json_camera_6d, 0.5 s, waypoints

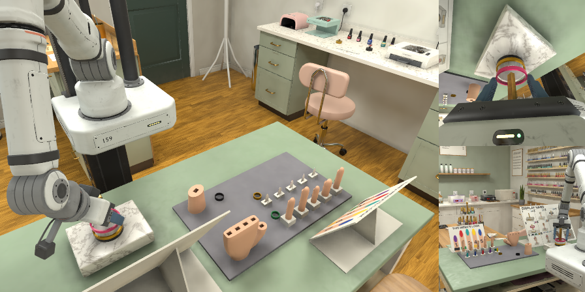R -264 163 689, 12 40 91, -97 -15 19, 66. Base. Camera 1478, 0 -81 -58
{"arm": {"position": [-0.264, 0.163, 0.689], "rotation": [-0.216, 0.906, -0.365, -0.969, -0.154, 0.193], "gripper": 0.066}, "base": [0.000, 0.000, 0.000]}

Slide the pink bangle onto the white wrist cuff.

{"arm": {"position": [-0.262, 0.171, 0.695], "rotation": [-0.216, 0.906, -0.365, -0.969, -0.154, 0.193], "gripper": 0.057}, "base": [0.000, 0.000, -0.001]}
